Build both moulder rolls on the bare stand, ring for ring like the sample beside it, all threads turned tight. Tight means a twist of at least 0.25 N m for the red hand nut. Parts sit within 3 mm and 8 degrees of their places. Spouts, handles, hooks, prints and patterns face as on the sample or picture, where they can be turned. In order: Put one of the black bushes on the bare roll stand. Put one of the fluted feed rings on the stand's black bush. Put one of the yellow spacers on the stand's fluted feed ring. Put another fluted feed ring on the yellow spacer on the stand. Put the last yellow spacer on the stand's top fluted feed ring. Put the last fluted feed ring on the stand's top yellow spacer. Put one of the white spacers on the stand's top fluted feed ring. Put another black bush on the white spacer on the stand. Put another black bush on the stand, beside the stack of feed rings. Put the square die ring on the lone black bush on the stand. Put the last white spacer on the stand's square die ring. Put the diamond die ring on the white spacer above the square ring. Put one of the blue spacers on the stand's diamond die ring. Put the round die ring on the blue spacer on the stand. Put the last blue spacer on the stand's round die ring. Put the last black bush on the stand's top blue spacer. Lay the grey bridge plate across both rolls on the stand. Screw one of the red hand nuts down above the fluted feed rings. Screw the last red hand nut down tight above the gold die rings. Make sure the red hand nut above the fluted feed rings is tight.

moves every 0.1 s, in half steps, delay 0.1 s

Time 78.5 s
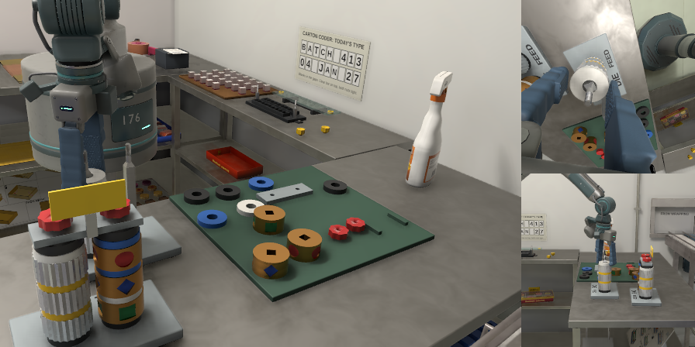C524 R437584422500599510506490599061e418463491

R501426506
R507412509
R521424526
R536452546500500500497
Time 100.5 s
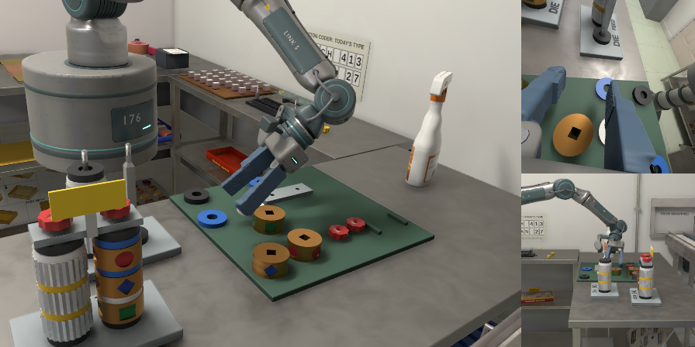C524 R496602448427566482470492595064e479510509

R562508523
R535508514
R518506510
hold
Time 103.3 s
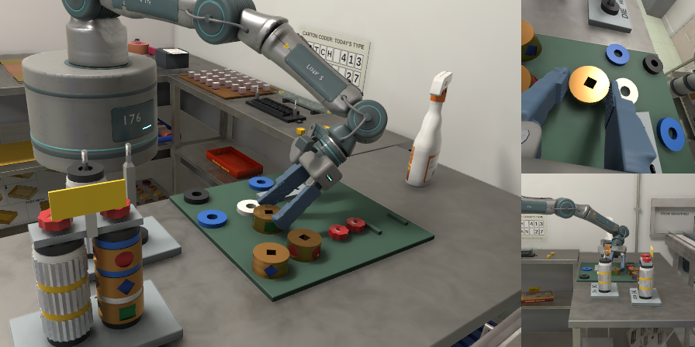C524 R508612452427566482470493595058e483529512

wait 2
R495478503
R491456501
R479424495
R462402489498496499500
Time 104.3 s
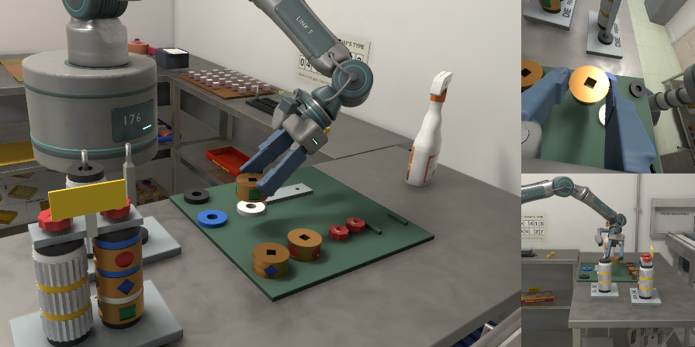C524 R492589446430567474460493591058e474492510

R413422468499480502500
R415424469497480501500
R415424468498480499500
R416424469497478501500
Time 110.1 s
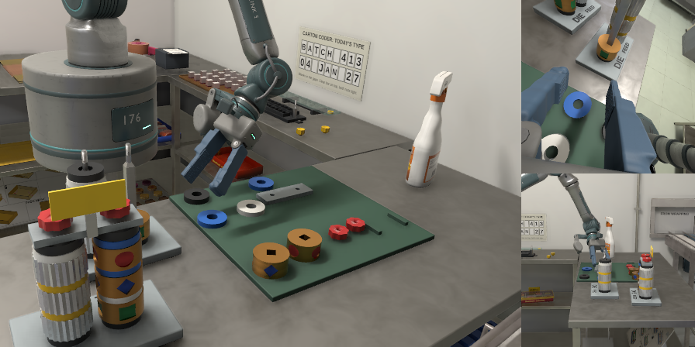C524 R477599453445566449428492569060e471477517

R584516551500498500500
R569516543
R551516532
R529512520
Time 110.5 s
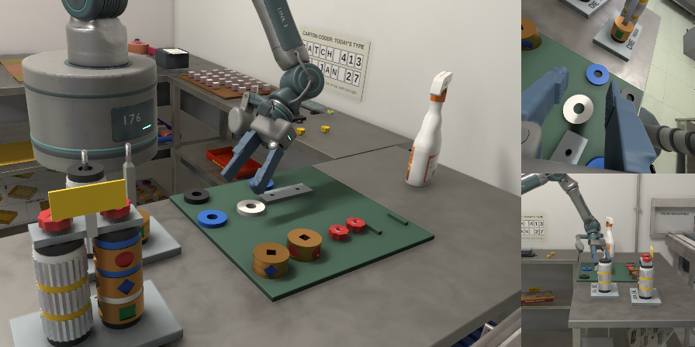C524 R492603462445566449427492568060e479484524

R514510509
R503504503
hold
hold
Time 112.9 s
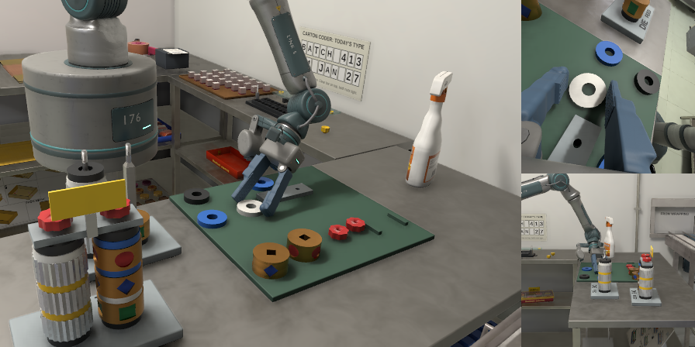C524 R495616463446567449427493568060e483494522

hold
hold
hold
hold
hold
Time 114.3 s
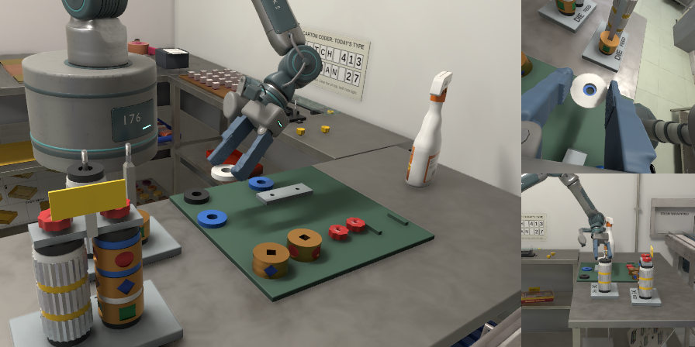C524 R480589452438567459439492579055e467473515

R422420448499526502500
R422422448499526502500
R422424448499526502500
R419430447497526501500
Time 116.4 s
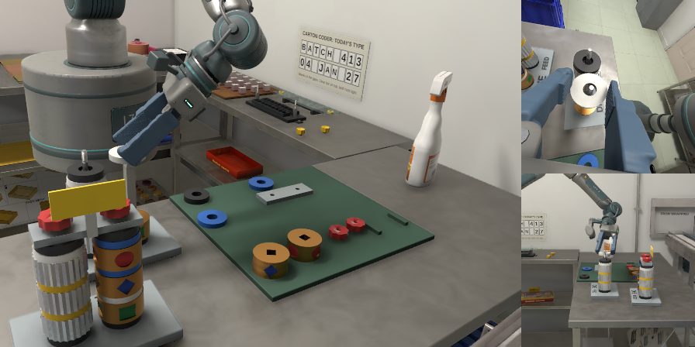C524 R446578429427566483471493595055e450472499

R499576502
R497578501
R497572501
R497564501
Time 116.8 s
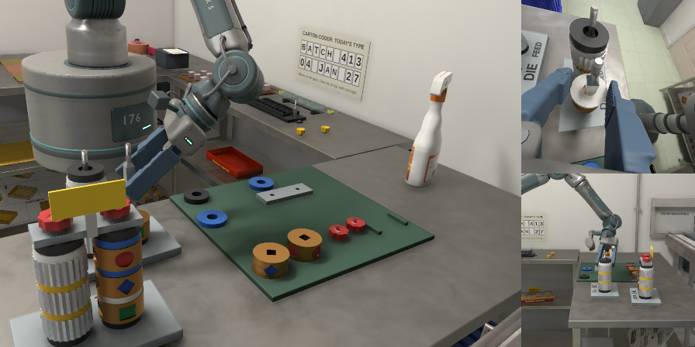C524 R446593430427567483471493595054e453482494

R499552502
R499536502
R499520502
R497508501
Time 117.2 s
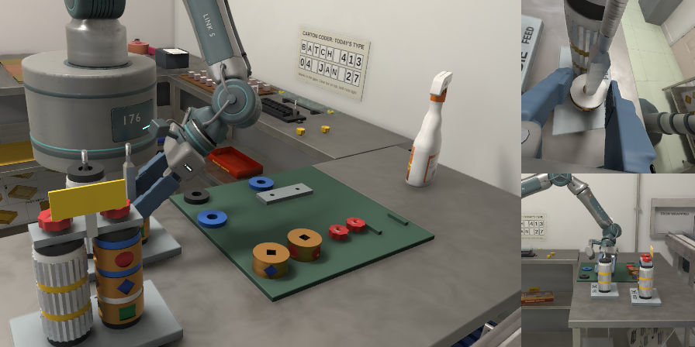C524 R446602430428567483471493595055e455488492

R497502501500500500510
R497502501500500500506
hold
R500498500
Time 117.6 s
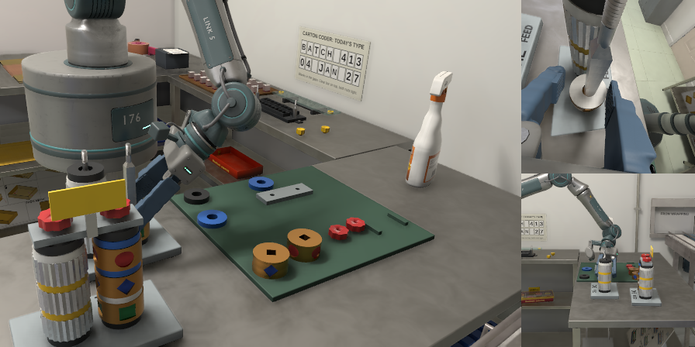C524 R446602430427567483471493595061e455488492

hold
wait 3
R499496504
R500492506
R511484510
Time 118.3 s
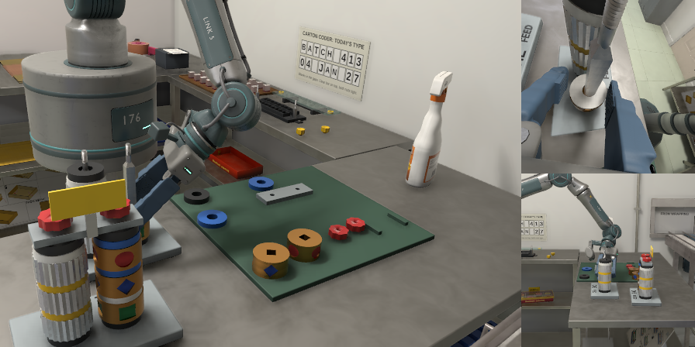C524 R446602430427567483471493595061e455488492

R529476514
R556466514500498500500
R577462511500494500500
R593468500500486500500
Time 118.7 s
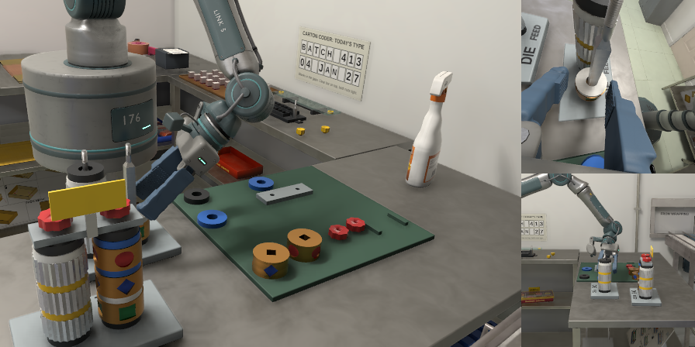C524 R456597432428567482469493595061e459487496

R599482488500478500504
R603498477500472500500
R602508470498472499500
R598514464497472501500
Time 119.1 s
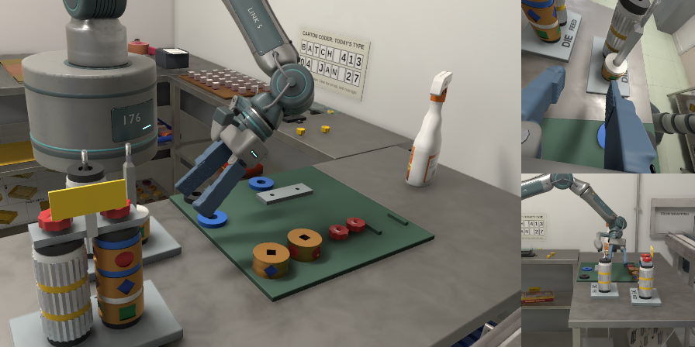C524 R477596427432567470454493588065e467494500

R597518460497472501500
R597522461500472500500
R591524463498472499500
R574522471498478499500
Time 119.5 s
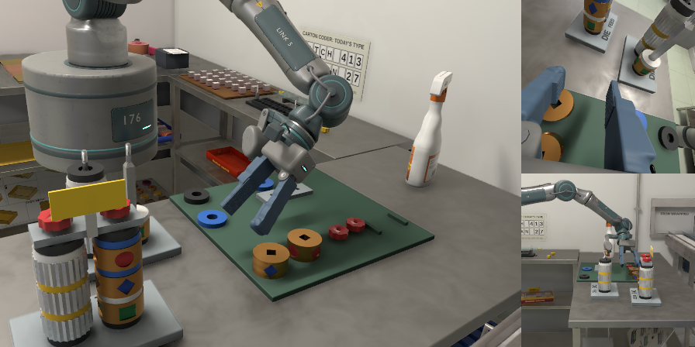C524 R496600419438566458439492578065e474510502

R555520478498484499500
R532514485
R514510494
R503504500
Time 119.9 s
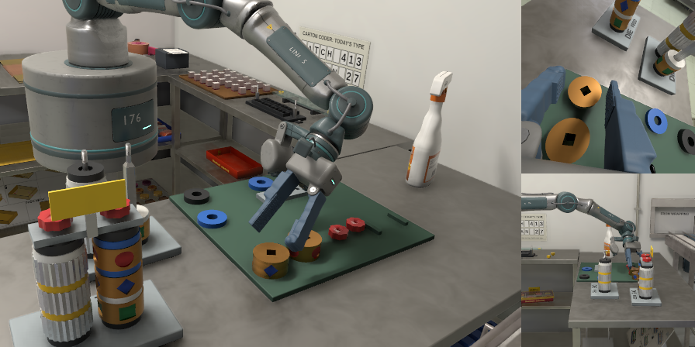C524 R505604416441566454433493574065e476522502

hold
hold
hold
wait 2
R497496506
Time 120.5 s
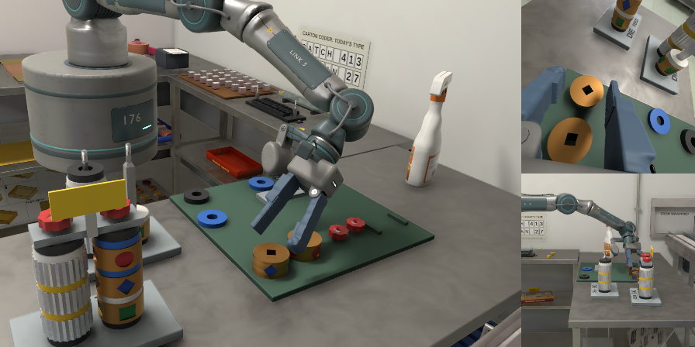C524 R505604415441566453433493574065e476523502

hold
hold
hold
R497516503
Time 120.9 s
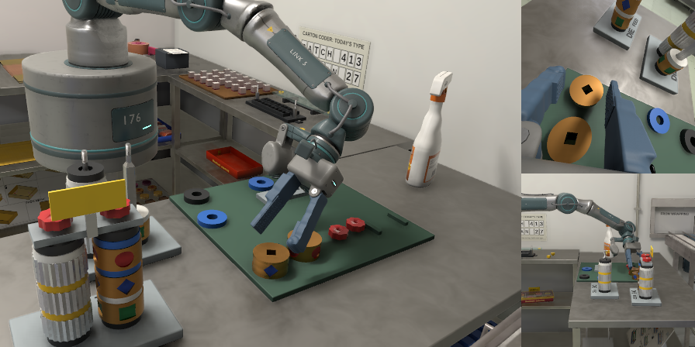C524 R505604416441566453433493574065e476522502

R497534506
R497540506
R499526504
R497514503
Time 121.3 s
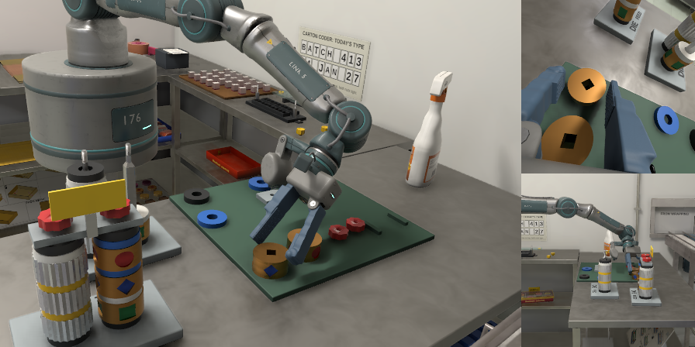C524 R505611416441566454433493574065e476529502

hold
R497498503
hold
R497496503500498500480
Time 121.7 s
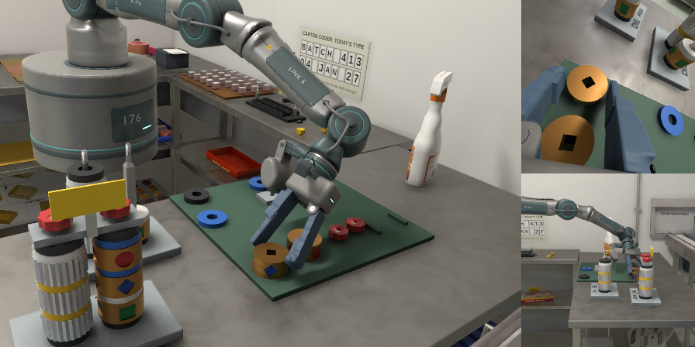C524 R505612416441566453433493574065e476530502

hold
hold
hold
hold
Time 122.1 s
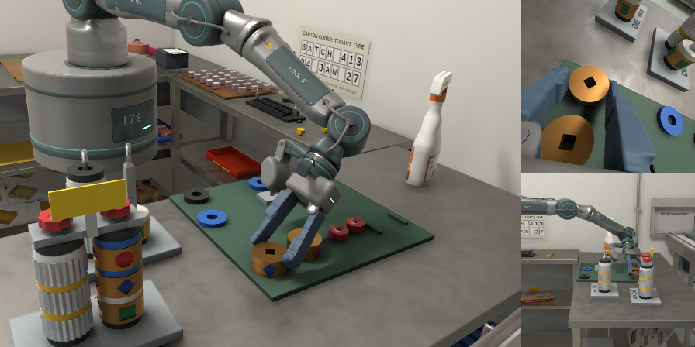C524 R505612416442566453433493574059e476530502

hold
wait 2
R496478504
R493456504
R482424505497498500500
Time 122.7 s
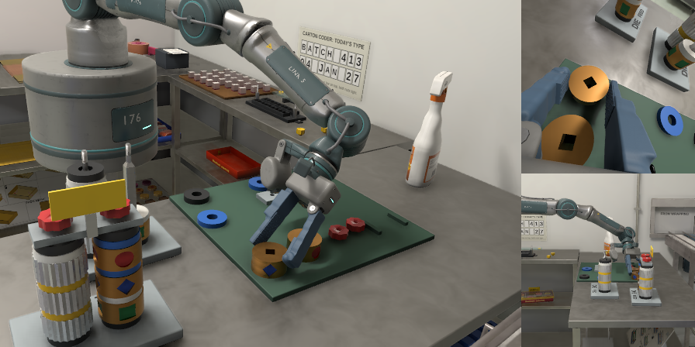C524 R505611416441566453433492573059e476525502

R465404508499496499500
R445402510499488499500
R429412511499480499500
R418424515499474501500
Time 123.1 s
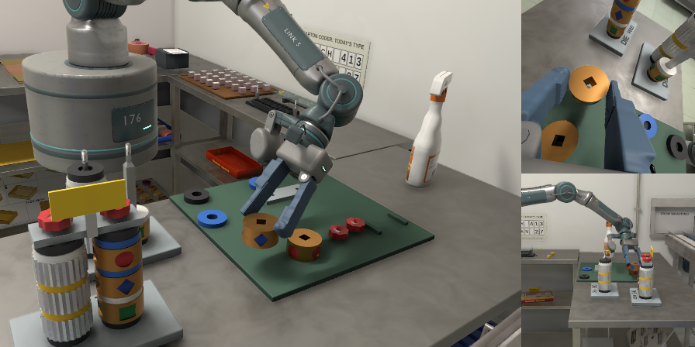C524 R497594417445567449428493569059e471495504

R415424515498474501500
R414424517500474500500
R414424517500476500500
R413424515500476500500
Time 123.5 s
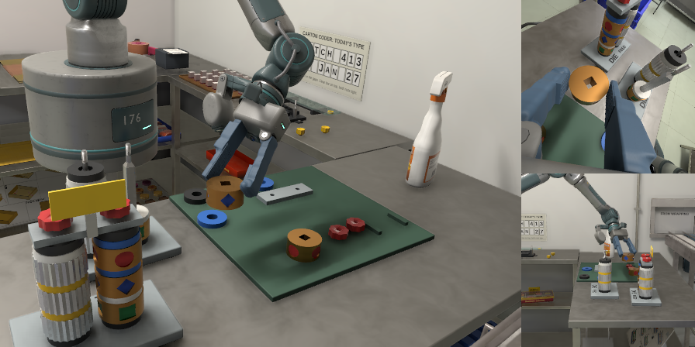C524 R480581420456567440416493553059e457469508

R414424515498474501500
R413426515498474501500
R413430517498474501500
R410436516500476500500
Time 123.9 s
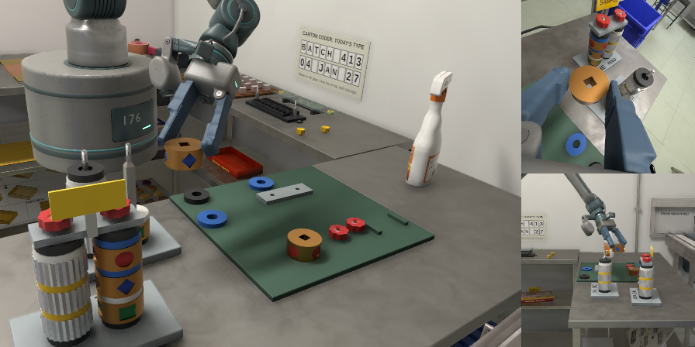C524 R463567422468567433407492536059e440450516

R410446515500476500500
R423470516500482500500
R446494513498490500500
R471510508
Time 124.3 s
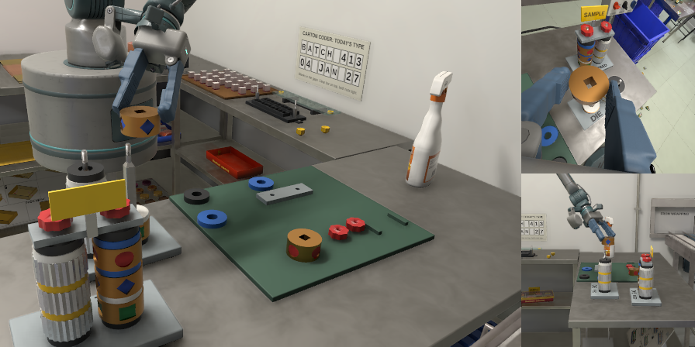C524 R446559425479567429403492521059e427441521

R489512504
R496504503
hold
hold
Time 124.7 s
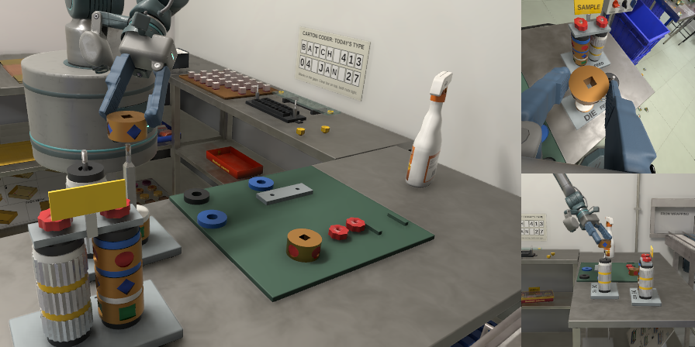C524 R444562425479567429403491521059e428442520

hold
R501494504497500496500
hold
hold
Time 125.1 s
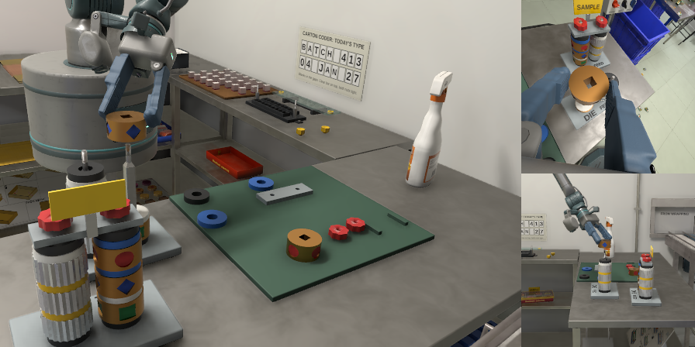C524 R444562425480567428403493521059e427442520

hold
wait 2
R503494504
hold
hold
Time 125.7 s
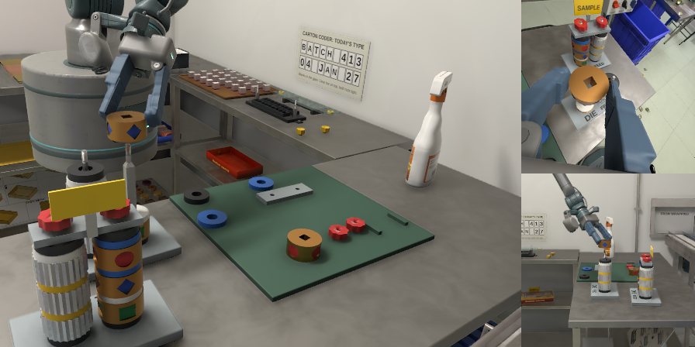C524 R444562425479567428403493521059e428442520

hold
R499512504
R499532504
R499550504
R501552504500498498500
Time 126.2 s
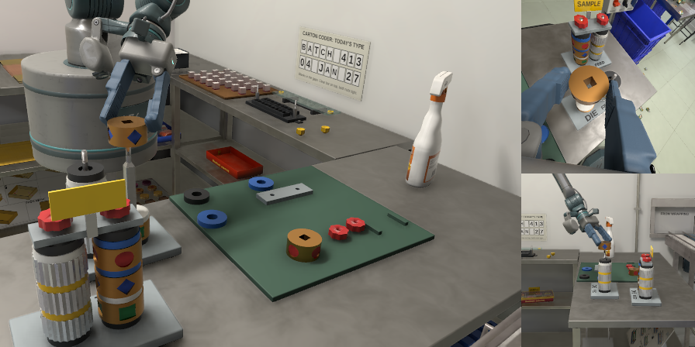C524 R444567425480567428403493521059e430445516

R501558506
R499564504
R499568504
R501570504
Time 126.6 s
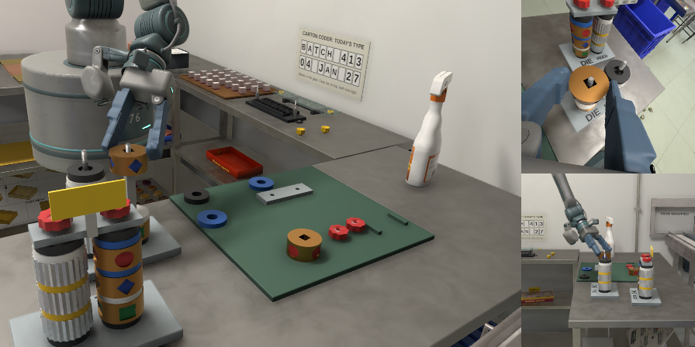C524 R444583425480567428402493520059e435453507

R501562504
R501554506
R501536506
R501522506
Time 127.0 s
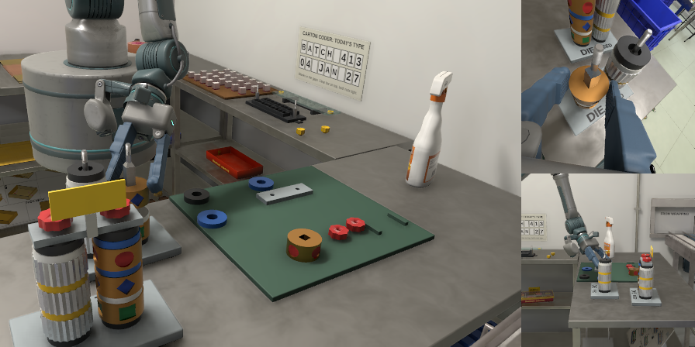C524 R444594426480567428402493521059e440462501

R501508504
R501504504500500500510
R501498504500500500505
hold
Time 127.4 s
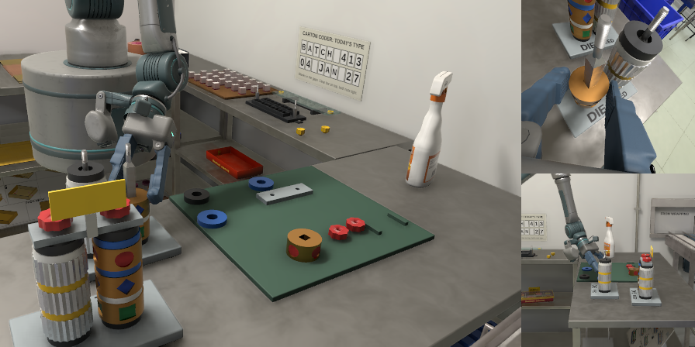C524 R444597425480567428402493521059e440464499

hold
hold
hold
hold
hold
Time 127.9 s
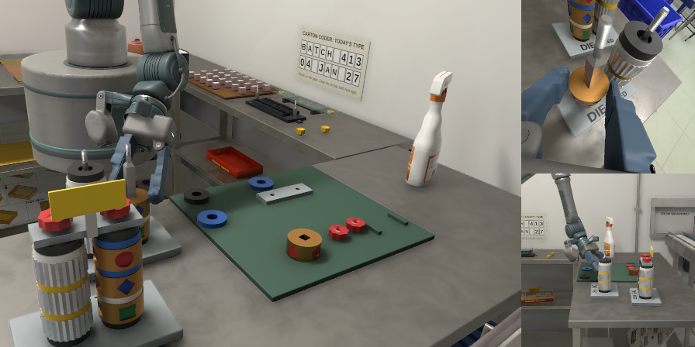C524 R444597425480567428402493521064e440464499

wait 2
R499496504
R497492507
R500482520
R506474540502500500500
R521468565504498499500
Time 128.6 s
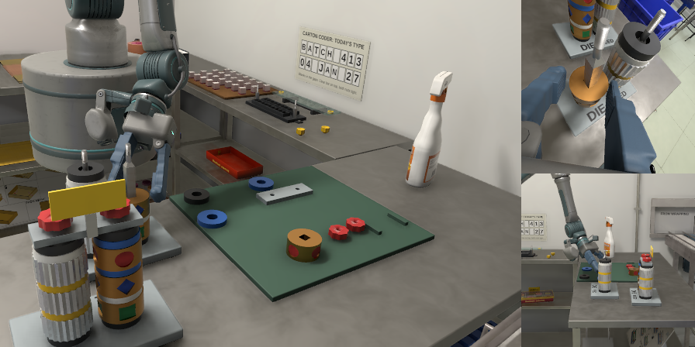C524 R444595428480567428402493520064e440461502

R536468585510496500500
R554480594520492498500
R567494592532488496497
R574508586538486496500
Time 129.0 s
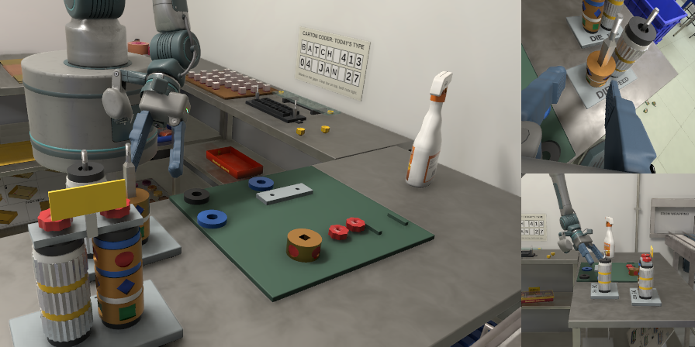C524 R452590444483573434402492516064e443453514

R579518580538484499500
R581524578538484500500
R580526576538486499500
R578524572536486500500
